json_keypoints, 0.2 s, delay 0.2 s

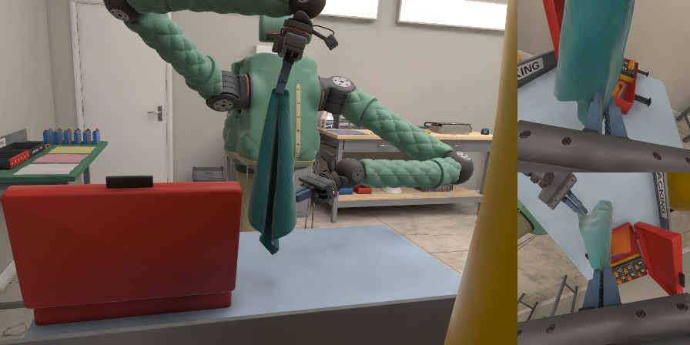R 712 -189 493, -5 -24 -97, 98 -22 0, 3. L 673 -137 202, 25 -93 -28, -96 -26 0, 6. Base. Camera 1623 -450 504, -95 23 -22, 22 97 4
{"right": {"points": [718.4, -160.5, 609.6, 701.2, -186.3, 493.1, 723.1, -191.3, 493.2]}, "left": {"points": [642.8, -26.1, 235.7, 660.7, -140.7, 202.3, 685.7, -133.8, 202.3]}, "base": [0.0, 0.0, 0.000]}

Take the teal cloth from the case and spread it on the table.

{"right": {"points": [718.7, -160.4, 609.5, 702.5, -186.6, 493.1, 722.2, -191.1, 493.2]}, "left": {"points": [643.1, -23.3, 237.8, 663.4, -137.1, 203.9, 682.8, -131.9, 203.9]}}
